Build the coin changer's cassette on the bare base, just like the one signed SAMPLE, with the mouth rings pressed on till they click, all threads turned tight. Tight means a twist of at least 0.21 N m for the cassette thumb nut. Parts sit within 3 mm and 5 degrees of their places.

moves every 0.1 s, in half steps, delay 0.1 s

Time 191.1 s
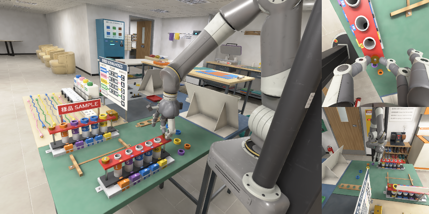C522 R512602421499600504476496597022t500476676i530596676m500521678r470599675e572466376

R500500500500600500500
R500500500500602500500
R500500500500606500500e479508475
R500500500500608500500
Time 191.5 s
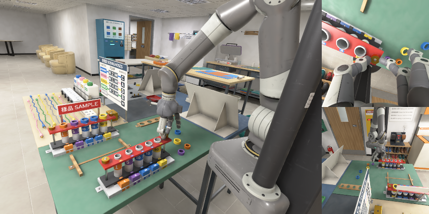C522 R512602421502600503552496585022t500476676i530596676m500521678r470599675e568467372

R500500500500608500500
R500500500500612500500t500511496i500499500m500485494
R500500500502614499500t500505499m500493498e467514462
R500500500502612499500t500499500i500501500m500501500
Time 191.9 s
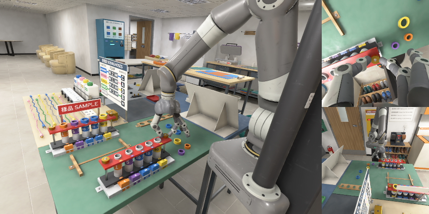C522 R512602421504600500599496516022t500476676i530595676m500521678r470599675e563470366

R502494499501578502500t500498500i500501500m500502500
R502490499501530504500t500497500m500502500e514494500
R503490501499476503500t500497500m500502500e530484528
R501496502501430497500i500506497m500503500r500506497e528486535
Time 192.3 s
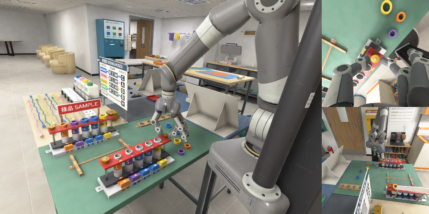C522 R512600421502600499596498473027t500473676i530596676m500523678r470599675e560471361

R498498501501406497500i500516491r500514491
R499498498499394498500i500521487r500514491
R501498502500388500500i500519487m500501500r500512492
R501500502500390500500i500512491r500512490
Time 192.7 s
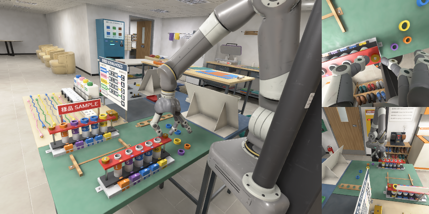C522 R512600421503600502583496555031t500472676i530616664m500526678r470614666e567468370

R500500500500392500500i500508493r500510492
R499500498500394500500
R500500500500398500500i500503497r500504497
R500500500500402500500
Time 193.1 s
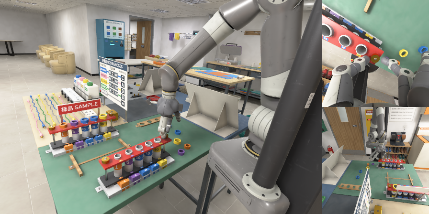C522 R512600421501600504526496597031t500472676i530623658m500526678r470624658e571466374

R500500500500404500500
R502500499500406500500
R502500499500408500500e505498504
R500498500500410500500
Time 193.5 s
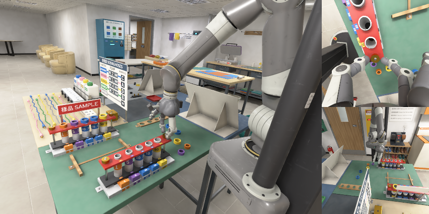C522 R512600421498600504453496588031t500472676i530624657m500526678r470624657e574466377

R498500501500410500500
R501500502500410500500
R501500502500410500500
R500498500500410500500
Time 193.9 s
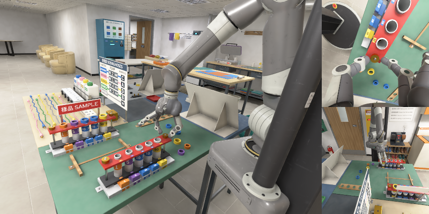C522 R512600421496600502407496536031t500472676i530624657m500526678r470624657e575465378

R500500500499410498500
R500500500499410498500
R500500500500410500500
R501500502500408500500
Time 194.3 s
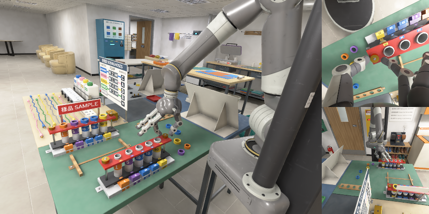C522 R512600421496600499406496467031t500472676i530624657m500526678r470624657e575465380

R501500502500410500500
R500500500500410500500
R500500500500408500500e493502500
R500500500500406500500t500502500m500498500
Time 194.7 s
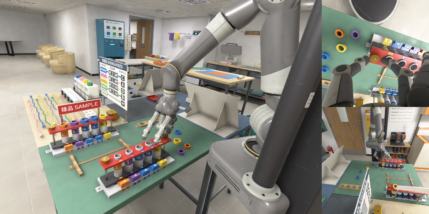C522 R512600421498600497450496414031t500472676i530624657m500526678r470624657e575465382

R499504498500404500500t500506500m500495500
R501510502500404500500
R501510502500422500500t500506500m500495500
R499506498500460500500t500501500m500499500
